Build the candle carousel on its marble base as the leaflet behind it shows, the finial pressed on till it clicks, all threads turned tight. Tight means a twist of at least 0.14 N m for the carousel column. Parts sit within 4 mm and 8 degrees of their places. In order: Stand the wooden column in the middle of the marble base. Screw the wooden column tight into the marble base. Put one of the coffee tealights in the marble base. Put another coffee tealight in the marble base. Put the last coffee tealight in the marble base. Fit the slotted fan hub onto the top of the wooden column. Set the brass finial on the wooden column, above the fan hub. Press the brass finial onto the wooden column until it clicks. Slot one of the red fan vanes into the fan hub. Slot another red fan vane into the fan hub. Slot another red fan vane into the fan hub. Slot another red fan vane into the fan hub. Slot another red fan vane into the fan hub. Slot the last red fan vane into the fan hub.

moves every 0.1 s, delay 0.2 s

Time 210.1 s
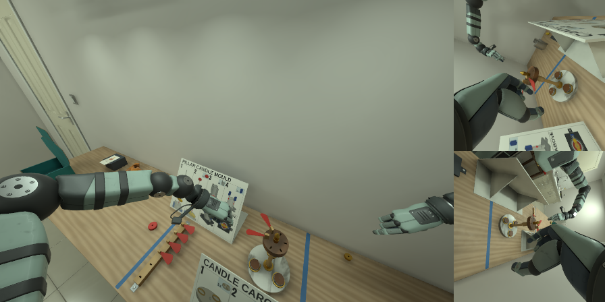C531 R617607315492593536402499480033t513507604i513571605m505536562r491534555e615544244 L492623332520596521404515523020t513483604i513438605m506464562r492466555e406551289

L447527501503465505500e468517476
L447530500503465505500
L448534499502465505500
L448537498502465505500
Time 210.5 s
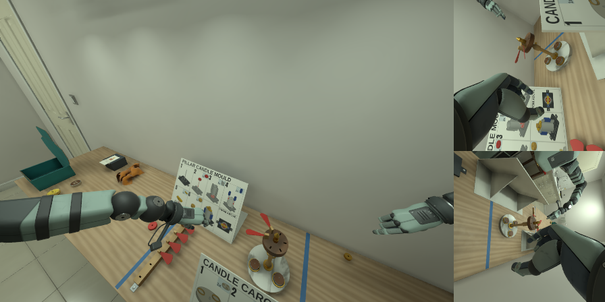C531 R617607315492593536402499480033t513507604i513571605m505536562r491534555e615544245 L469633333500596529404508473020t513483604i513438605m506464562r492466555e392557278

L448540498501466505500
L449539498501469505500
L452536498501474504500
L456530498501479503500
